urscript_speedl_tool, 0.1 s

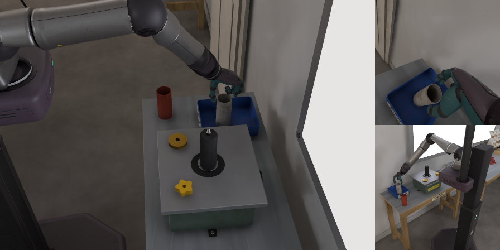R 111 968 1153, 0 100 0, 89 0 45, 65, tips 15 7 124, 24 86 126, 6 86 125, -10 41 65, -22 39 59. Camera 1098, -1 69 72, 100 1 0

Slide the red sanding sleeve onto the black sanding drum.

speedl(in_tool([0.107, -0.121, -0.050, -0.01, 0.00, -0.19]), a=5)
rq_move(82)
set_thumb([0.000, 0.000, 0.000])
set_index([0.000, 0.000, 0.000])
set_middle([0.000, 0.000, 0.000])
set_ring([0.000, -0.010, 0.006])
set_little([0.000, 0.000, 0.000])
